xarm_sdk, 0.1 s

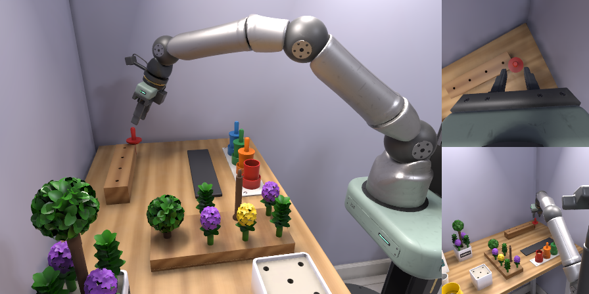R 726 -291 135, 42 -16 -89, -38 -92 -2, 37. Base. Camera 648 626 462, -17 -89 -43, -98 18 1
arm.set_servo_cartesian([726.4, -290.6, 135.0, -178.7, -26.6, -23.2])
arm.set_gripper_position(284)
base.move(0.0, 0.0, 0.0)

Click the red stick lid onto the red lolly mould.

arm.set_servo_cartesian([736.2, -295.9, 130.2, -178.7, -27.1, -23.2])
